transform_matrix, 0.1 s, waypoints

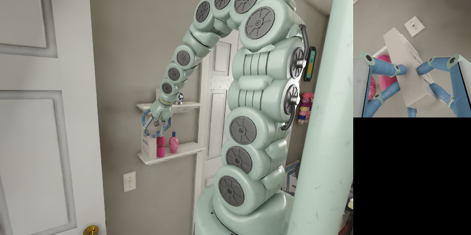R 391 -340 177, 44 -44 -78, 55 -55 63, 49, tips 0 -23 190, 21 -7 190, 21 29 191, -20 28 191, -21 -7 190. Camera 123 352 401, 21 -96 -20, -98 -22 3
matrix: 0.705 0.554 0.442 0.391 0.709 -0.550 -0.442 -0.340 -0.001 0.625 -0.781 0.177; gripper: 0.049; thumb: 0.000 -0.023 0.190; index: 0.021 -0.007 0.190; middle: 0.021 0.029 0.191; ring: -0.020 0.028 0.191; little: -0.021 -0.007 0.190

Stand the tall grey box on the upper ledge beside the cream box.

matrix: 0.703 0.560 0.437 0.358 0.711 -0.555 -0.432 -0.311 0.001 0.615 -0.789 0.209; gripper: 0.035; thumb: 0.000 -0.014 0.187; index: 0.010 -0.002 0.186; middle: 0.007 0.012 0.185; ring: -0.006 0.010 0.184; little: -0.011 -0.002 0.186
